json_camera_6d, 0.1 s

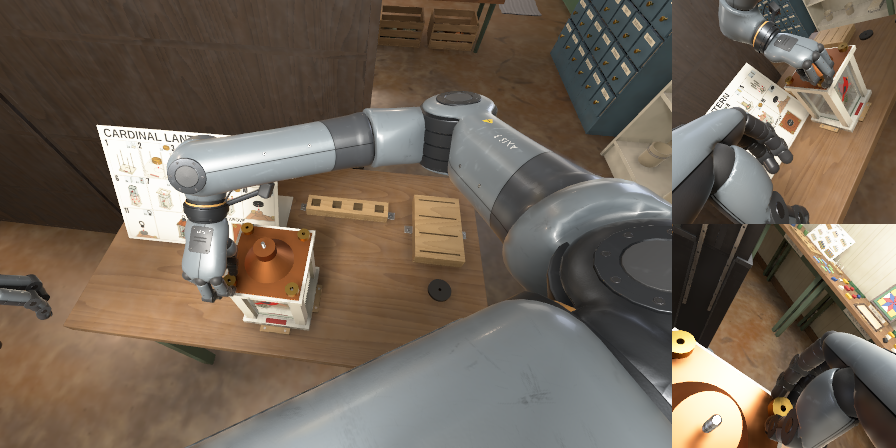R -193 101 563, 0 54 84, -16 83 -53, 16, tips 17 30 123, 25 61 125, 6 63 124, -13 40 62. L -434 137 419, 0 55 84, -60 67 -44, 45, tips 17 -16 123, 26 -77 125, 6 -77 125, -13 -40 66. Base. Head -23 57. Camera 1595, 0 -54 -84
{"right": {"position": [-0.193, 0.101, 0.563], "rotation": [0.987, 0.133, -0.086, -0.158, 0.834, -0.529], "gripper": 0.016, "thumb": [0.017, 0.030, 0.123], "index": [0.025, 0.061, 0.125], "middle": [0.006, 0.063, 0.124], "ring": [-0.013, 0.040, 0.062]}, "left": {"position": [-0.434, 0.137, 0.419], "rotation": [0.798, 0.507, -0.327, -0.603, 0.668, -0.436], "gripper": 0.045, "thumb": [0.017, -0.016, 0.123], "index": [0.026, -0.077, 0.125], "middle": [0.006, -0.077, 0.125], "ring": [-0.013, -0.040, 0.066]}, "base": [0.000, 0.000, 0.000], "head": [-0.401, 1.001]}

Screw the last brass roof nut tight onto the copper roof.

{"right": {"position": [-0.194, 0.103, 0.563], "rotation": [0.810, 0.493, -0.319, -0.587, 0.682, -0.437], "gripper": 0.001, "thumb": [0.019, 0.045, 0.119], "index": [0.024, 0.054, 0.122], "middle": [0.006, 0.056, 0.122], "ring": [-0.013, 0.040, 0.060]}, "left": {"position": [-0.434, 0.138, 0.419], "rotation": [0.798, 0.507, -0.327, -0.603, 0.668, -0.436], "gripper": 0.045, "thumb": [0.017, -0.016, 0.123], "index": [0.027, -0.077, 0.125], "middle": [0.006, -0.077, 0.125], "ring": [-0.013, -0.040, 0.066]}, "base": [0.000, 0.000, 0.000], "head": [-0.401, 1.001]}
